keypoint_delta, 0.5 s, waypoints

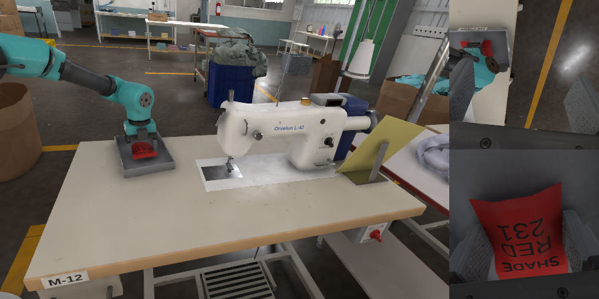R -253 459 769, 1 100 0, 89 0 45, 73. L -467 88 854, 0 100 0, -25 0 97, 94. Camera 1281, 4 49 87, 100 -9 0

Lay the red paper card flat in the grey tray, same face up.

R500504500488500494512500506 L500500500
